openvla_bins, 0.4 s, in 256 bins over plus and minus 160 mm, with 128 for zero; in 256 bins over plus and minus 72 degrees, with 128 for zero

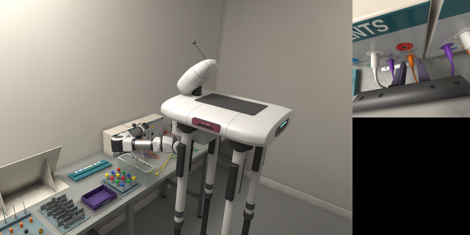R -353 200 1936, -54 56 63, 61 -24 75, 26. Base. Camera 966, 6 -93 -35

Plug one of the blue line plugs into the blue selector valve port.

173 118 101 127 103 114 66 128 128 128
